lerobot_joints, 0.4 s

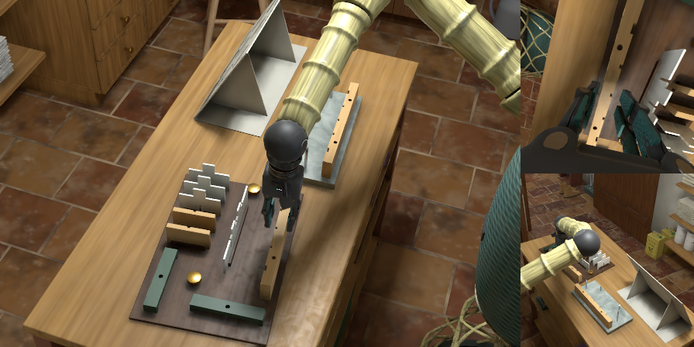R joints 120 20 63 110 113 68 -16, 630 68 105, 0 -1 -100, 100 9 0, 37. Torso joints 526. Camera 344 1178 1415, 20 -67 -72, -95 -31 2
{"j1.pos": 120.0, "j2.pos": 19.6, "j3.pos": 63.4, "j4.pos": 110.3, "j5.pos": 112.5, "j6.pos": 67.5, "j7.pos": -15.7, "grip.pos": 33, "t1.pos": 525.7}

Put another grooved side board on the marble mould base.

{"j1.pos": 119.5, "j2.pos": 19.6, "j3.pos": 62.9, "j4.pos": 110.6, "j5.pos": 111.5, "j6.pos": 66.5, "j7.pos": -15.3, "grip.pos": 33, "t1.pos": 525.8}
